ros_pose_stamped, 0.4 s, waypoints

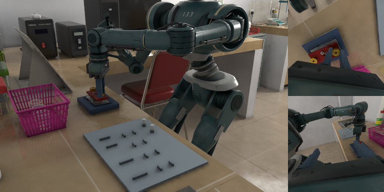R 338 -153 215, 12 97 -20, 99 -12 3, 110. L 524 48 69, 1 0 -100, 63 78 0, 23. Base. Camera 890 946 421, -49 -79 -36, -85 53 -1
right_pose: {position: {x: 0.3376, y: -0.1530, z: 0.2151}, orientation: {x: -0.574, y: -0.522, z: -0.478, w: 0.412}}
right_gripper: {position: 0.1100}
left_pose: {position: {x: 0.5242, y: 0.0476, z: 0.0693}, orientation: {x: 0.333, y: 0.943, z: 0.000, w: 0.006}}
left_gripper: {position: 0.0225}
base: {forward: 0.0000, left: 0.0000, turn_left: 0.000}

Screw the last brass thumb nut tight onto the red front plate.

right_pose: {position: {x: 0.3377, y: -0.1529, z: 0.2149}, orientation: {x: -0.574, y: -0.522, z: -0.478, w: 0.412}}
left_pose: {position: {x: 0.5243, y: 0.0485, z: 0.0668}, orientation: {x: -0.085, y: 0.996, z: 0.001, w: 0.002}}
left_gripper: {position: 0.0375}
